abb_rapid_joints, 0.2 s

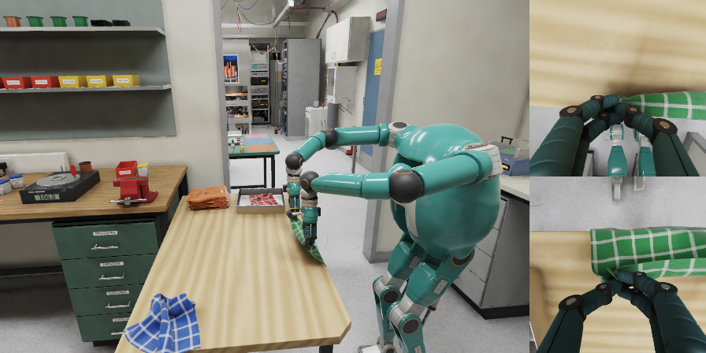R joints 90 39 -81 70 91 -80 -41, 553 -116 91, 1 0 -100, -1 100 0, 0, tips 0 -3 141, 12 9 145, -12 5 144. L joints 87 39 -77 71 -91 81 -40, 550 119 87, 0 -1 -100, 0 -100 1, 0, tips 0 5 142, 12 -7 144, -12 3 140. Torso joints 480. Base. Camera 827 1062 668, -12 -94 -32, -99 13 -2
T_ROB_R: MoveAbsJ [90.0,38.5,-80.7,70.2,91.3,-79.8,-40.9], vmax, fine, tool0;
T_ROB_R: g_MoveTo 0.0;
T_ROB_R: Set_thumb [0.0,-3.0,141.0];
T_ROB_R: Set_index [11.5,8.8,145.0];
T_ROB_R: Set_middle [-11.5,5.3,144.2];
T_ROB_L: MoveAbsJ [87.5,38.7,-77.2,70.9,-91.4,81.4,-40.1], vmax, fine, tool0;
T_ROB_L: g_MoveTo 0.0;
T_ROB_L: Set_thumb [0.0,4.9,142.4];
T_ROB_L: Set_index [11.5,-6.8,144.4];
T_ROB_L: Set_middle [-11.5,2.7,140.3];
Set_torso [480.0];
Set_base [0.0,0.0,0.0];

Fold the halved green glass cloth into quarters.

T_ROB_R: MoveAbsJ [90.0,38.3,-80.7,69.5,91.4,-79.8,-41.2], vmax, fine, tool0;
T_ROB_R: Set_thumb [0.0,16.9,128.6];
T_ROB_R: Set_index [11.5,-13.1,133.9];
T_ROB_R: Set_middle [-11.5,-12.5,134.3];
T_ROB_L: MoveAbsJ [87.5,38.6,-77.2,70.5,-91.3,81.5,-40.3], vmax, fine, tool0;
T_ROB_L: Set_thumb [0.0,-18.2,126.9];
T_ROB_L: Set_index [11.5,13.5,134.1];
T_ROB_L: Set_middle [-11.5,11.9,135.2];
Set_base [40.3,0.0,0.1];
